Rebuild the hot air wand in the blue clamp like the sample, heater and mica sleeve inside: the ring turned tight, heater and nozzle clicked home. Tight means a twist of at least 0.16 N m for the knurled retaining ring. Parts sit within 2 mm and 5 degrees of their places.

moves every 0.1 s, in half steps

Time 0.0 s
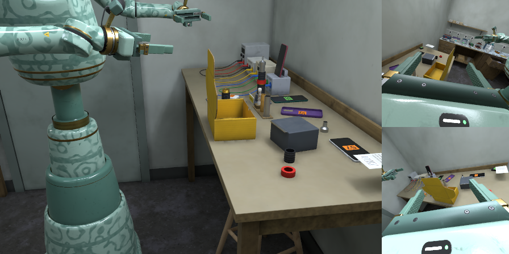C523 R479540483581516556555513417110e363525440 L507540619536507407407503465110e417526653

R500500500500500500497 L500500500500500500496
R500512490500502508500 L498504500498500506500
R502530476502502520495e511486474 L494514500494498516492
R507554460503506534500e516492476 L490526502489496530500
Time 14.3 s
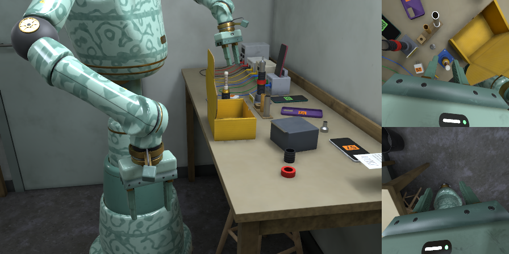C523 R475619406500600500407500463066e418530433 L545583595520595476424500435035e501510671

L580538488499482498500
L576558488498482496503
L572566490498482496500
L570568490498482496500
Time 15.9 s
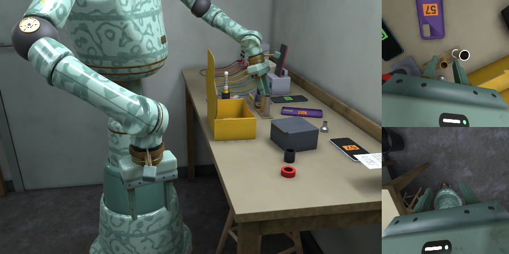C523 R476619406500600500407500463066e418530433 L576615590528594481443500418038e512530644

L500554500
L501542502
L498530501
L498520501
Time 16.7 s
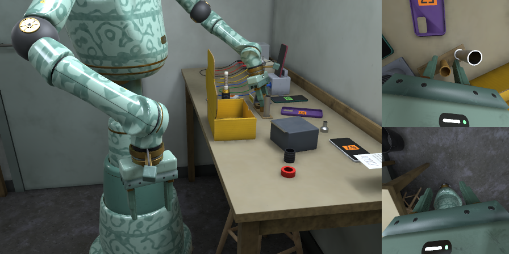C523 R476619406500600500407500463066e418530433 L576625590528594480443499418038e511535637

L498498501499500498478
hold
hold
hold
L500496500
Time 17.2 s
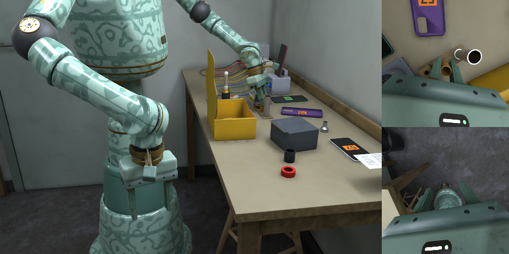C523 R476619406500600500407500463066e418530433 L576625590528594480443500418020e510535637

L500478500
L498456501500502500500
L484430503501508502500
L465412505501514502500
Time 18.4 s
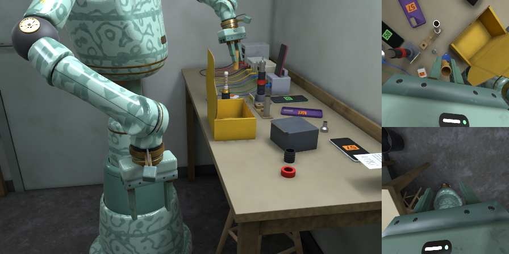C523 R476619406500600500407500463066e418530433 L544579595520594472418500443020e500508673

L441492509500516500500
L473522503501510502500
L494522501
L500510500
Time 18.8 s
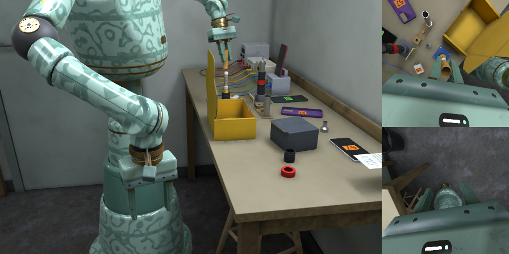C523 R476619406500600500407500463066e418530433 L536580597517594470414500450020e496506675

hold
L498500501
hold
hold
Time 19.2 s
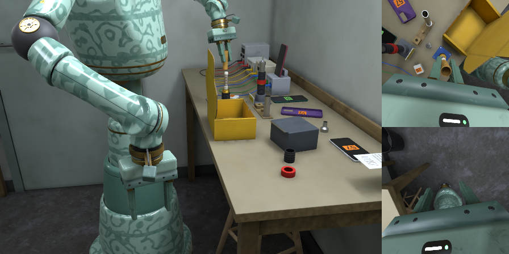C523 R476619406500600500407500463066e418530433 L536580597517594470414500450020e496506675

L503504497
L506508493497500499500
L504508494
L501506497
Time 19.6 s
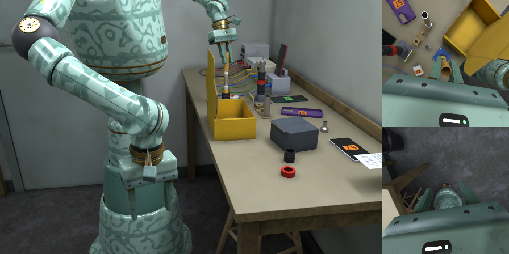C523 R476619406500600500407500463066e418530433 L537581596517594469414500450020e497508675

L500508500
L500508500
L500508500
L498508501
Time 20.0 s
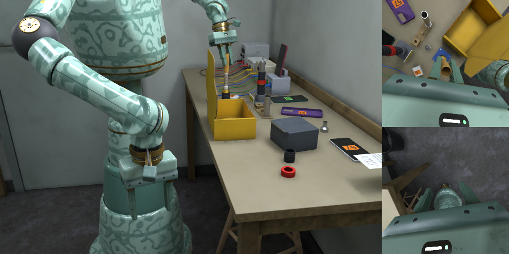C523 R476619406500600500407500463066e418530433 L537583595518594469414500450020e497509674

L498506501
hold
hold
hold
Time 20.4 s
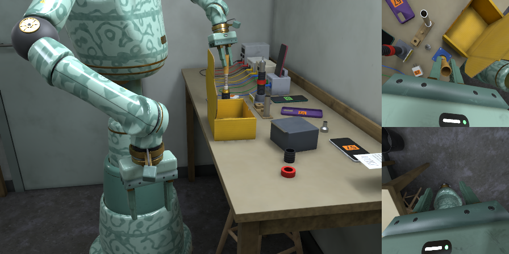C523 R476619406500600500407500463066e418530433 L537584596518594469414500450020e497509674

L500518500
L500536500
L500544500
L498548501
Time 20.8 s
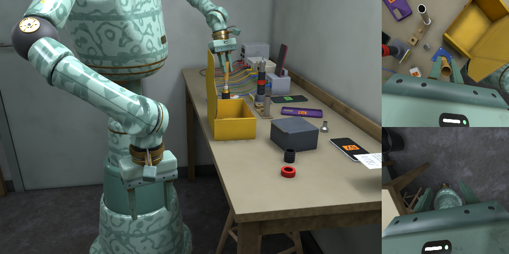C523 R476619406500600500407500463066e418530433 L537592595517594469414499450020e497512673

L498546501
L498542501
L500530500e505510491
L501518502
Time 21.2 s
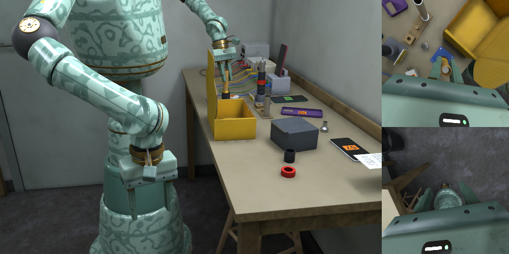C523 R476619406500600500407500463066e418530433 L537600596518593469414500450020e497516670

L500508500
hold
hold
L500500500500500500520
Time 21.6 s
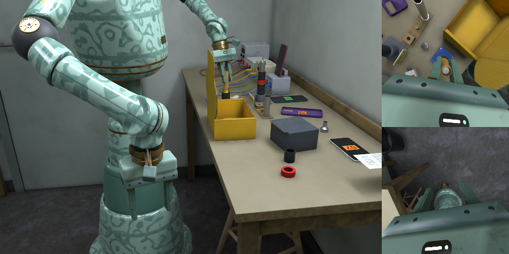C523 R476619406500600500407500463066e418530433 L537601596518594469414500450020e497517670

hold
hold
hold
L500490500
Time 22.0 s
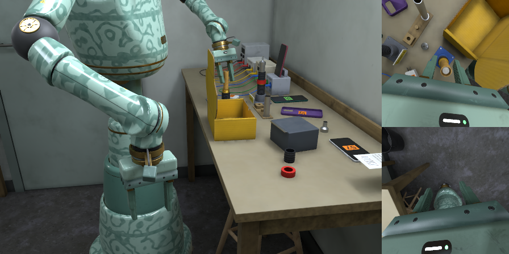C523 R476619406500600500407500463066e418530433 L537601596518594469414500450040e497517670

L500472500
L500450500
L500432500
L520442491500496500500
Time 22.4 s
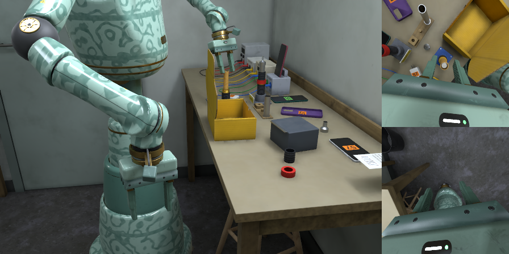C523 R476619406500600500407500463066e418530433 L537589595518593470414500449040e497512673

L553474476500488500500
L574508465501482502503
L582530463501480502500
L580542464500480500500
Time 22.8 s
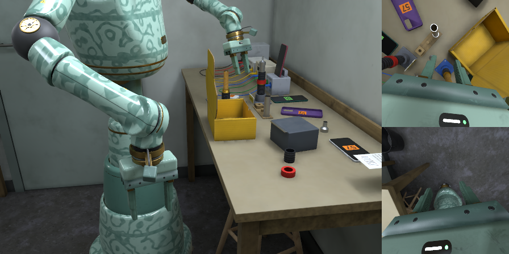C523 R476619406500600500407500463066e418530433 L553592588521594472421499438043e505517664

L578546465501480497500
L577546466501480497500
L577548466500480500500
L569542469500482500500
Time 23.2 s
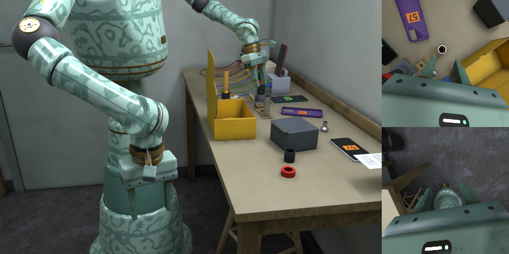C523 R476619406500600500407500463066e418530433 L570603580524594476431499427043e512526648

L555530475501486497500
L535518486501490497500
L517508494
hold
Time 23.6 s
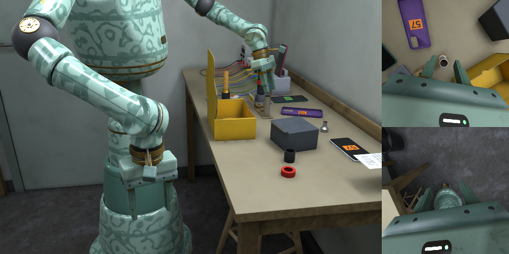C523 R476619406500600500407500463066e418530433 L577606577526594478436499423043e516528638

hold
hold
hold
L500524500
L499548498
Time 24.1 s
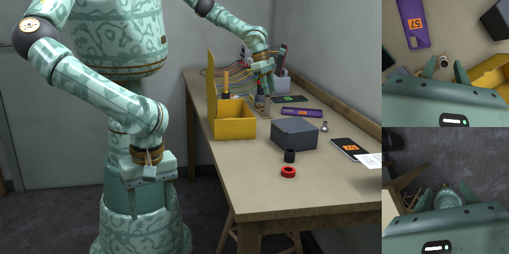C523 R476619406500600500407500463066e418530433 L577610577526594478436500423043e515529637

L499558498
L500554500
L498544501
L498530501
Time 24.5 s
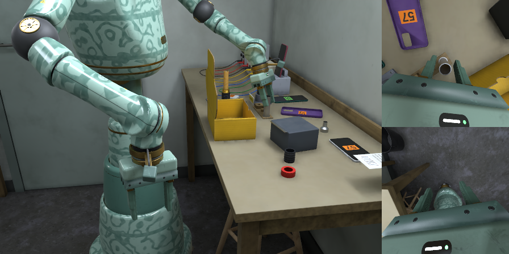C523 R476619406500600500407500463066e418530433 L577621577526594478436500423043e514534631

L500518500
L500510500
hold
hold
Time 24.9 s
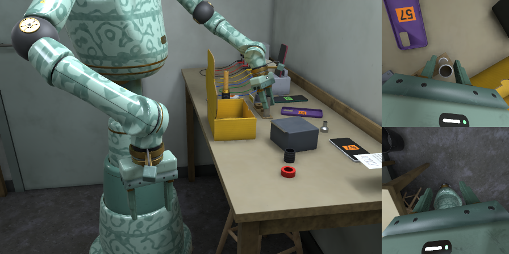C523 R476619406500600500407500463066e418530433 L577623577526594478436500423043e513535629

L500500500502500499476
hold
hold
hold
L500496500500500500494
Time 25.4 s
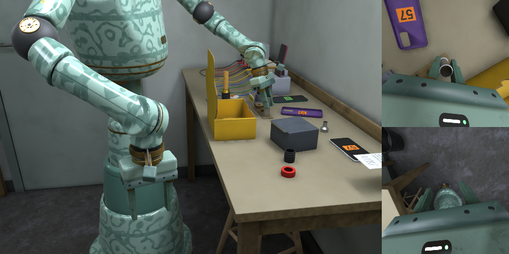C523 R476619406500600500407500463066e418530433 L577623577527594478436501423024e513535628

L500480500
L496460502
L486436508498506501500
L473420512498512501500
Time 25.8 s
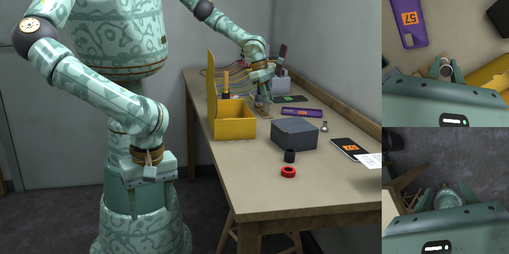C523 R476619405500600500407500463066e418530433 L576617577527594478435501424024e514532635

L458416519501516502500
L447418524501518502500
L442420528499520503500
L439422530499520503500
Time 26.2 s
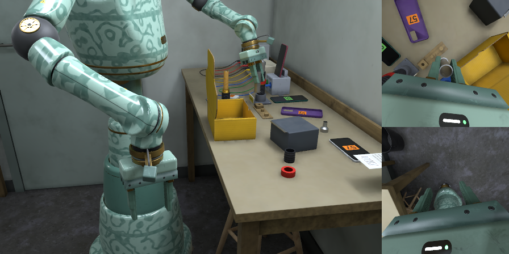C523 R476619406500600500407500463066e418530433 L565596582523594475425500434024e512522652

L436426529501520502500
L433430530500520500500
L432432533498520501500
L428436535499520503500
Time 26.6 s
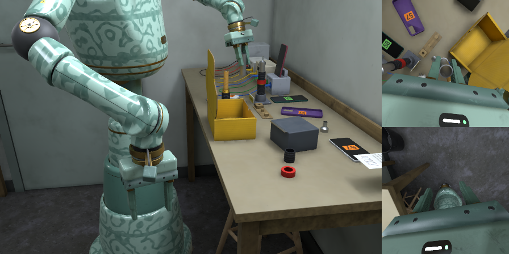C523 R476619406500600500407500463066e418530433 L551580589520594471416501445024e505512667

L424452536501520502500
L424472536501518502500
L449500523501514502500
L480520509
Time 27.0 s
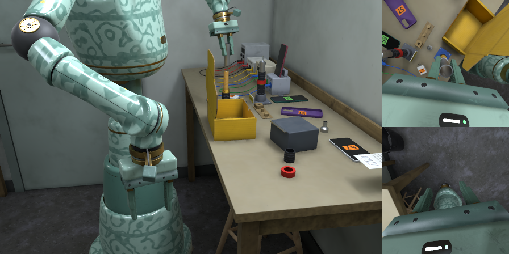C523 R475619406500600500407500463066e418530433 L536574596515594470410501456024e497504676

L496520502
L500510500
hold
hold
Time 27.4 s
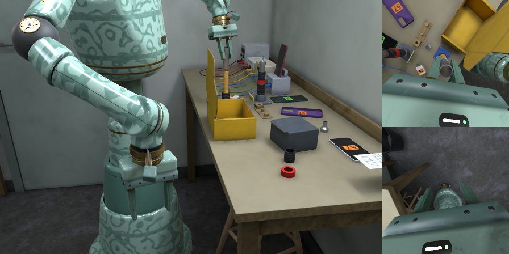C523 R476619406500600500407500463066e418530433 L536577596515594470410500457024e497505676

hold
L500500500
hold
hold
hold
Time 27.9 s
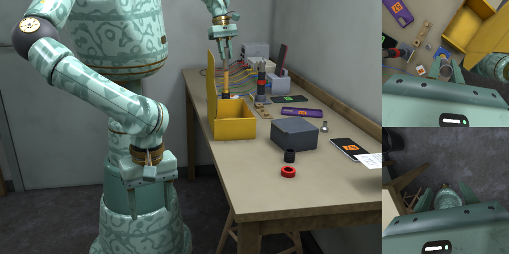C523 R476619406500600500407500463066e418530433 L536577596515594470410500457024e497505676

L501504497498502501500
L504510494
L503510497
L502506499499500498500
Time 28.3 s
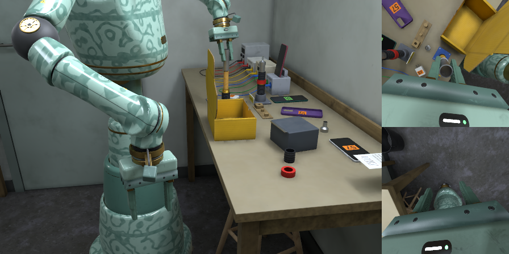C523 R476619406500600500407500463066e418530433 L536579596514594469409499458024e497506675

L500506500
L500508500
L500508500
L500508500
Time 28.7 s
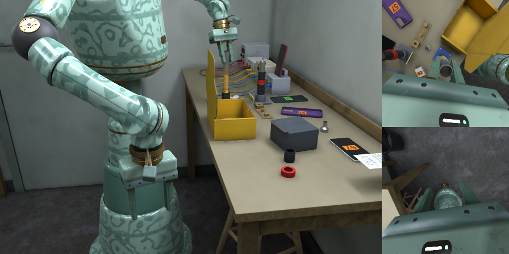C523 R476619406500600500407500463066e418530433 L536581596515594468409500458024e497507675

hold
L498502501
hold
hold
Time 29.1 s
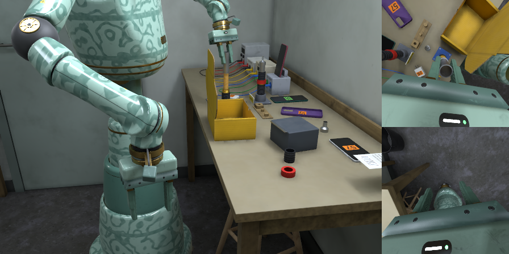C523 R476619406500600500407500463066e418530433 L536582596515594468409500458024e497507675

L500518500
L500538500
L500546500e506516489
L498548501
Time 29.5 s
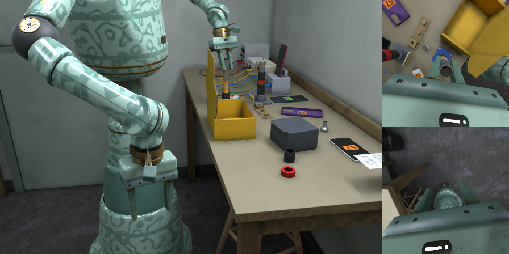C523 R476619406500600500407500463066e418530433 L536590596515594468409500458024e498510673

L500548500
L500544500
L500530500
L498518501
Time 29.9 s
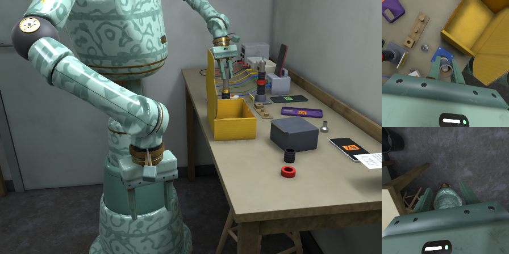C523 R476619406500600500407500463066e418530433 L536598596514594468409500458024e498514671

L498512501
L500502500
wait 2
L500500500500500500520
hold
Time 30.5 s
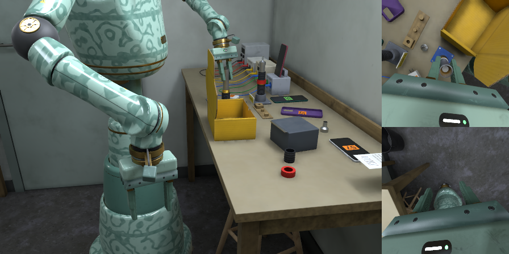C523 R476619406500600500407500463066e418530433 L536599596515594469409500458029e498515670

hold
hold
L500488500
L500470500
